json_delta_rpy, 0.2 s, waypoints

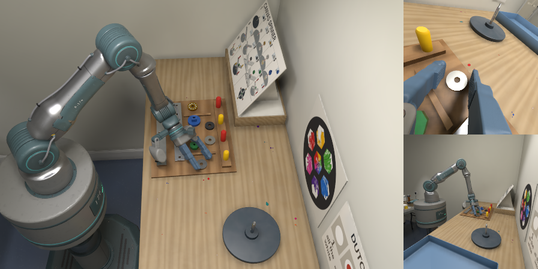R 536 106 34, 52 -62 -58, -72 -69 8, 51. Base. Camera 547 -657 1260, 0 60 -80, 100 0 0

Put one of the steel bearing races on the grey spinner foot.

{"arm": {"position": {"x": -0.1, "y": 0.1, "z": -2.6}, "rotation": {"roll": 0.4, "pitch": 0.0, "yaw": 0.0}}}
